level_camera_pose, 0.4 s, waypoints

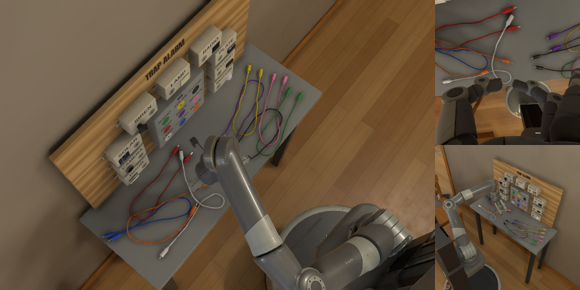R 12 1338 451, -9 99 11, 77 0 63, 18, tips 0 -22 157, 30 124 157, 0 20 160, -30 125 157. Base. Camera 1490, 2 92 38, 100 -3 0
R503835363491599511577500563018t500500500i500500500m500500500r500500500 B500500500

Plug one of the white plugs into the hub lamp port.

R485864366500600500591500541019i500501499m500500499
